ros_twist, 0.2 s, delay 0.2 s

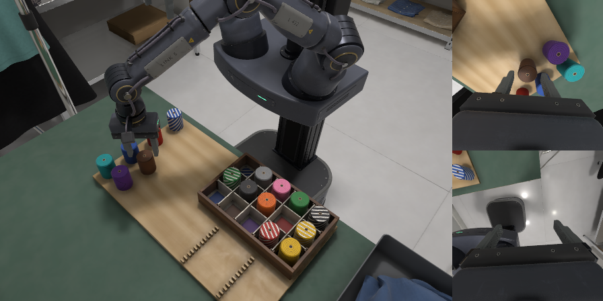R 281 -301 261, 0 0 -100, 0 -100 0, 110. L 582 16 89, 0 0 -100, 76 -65 0, 57. Base. Camera 806 611 780, -43 -49 -76, -75 66 -1

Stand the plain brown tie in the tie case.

right_twist: {linear: {x: 0.000, y: 0.000, z: 0.000}, angular: {x: 0.00, y: 0.00, z: 0.00}}
right_gripper: {position: 0.110}
left_twist: {linear: {x: -0.003, y: 0.003, z: -0.061}, angular: {x: 0.00, y: 0.00, z: 0.00}}
left_gripper: {position: 0.057}
cmd_vel: {linear: {x: 0.000, y: 0.000}, angular: {z: 0.00}}
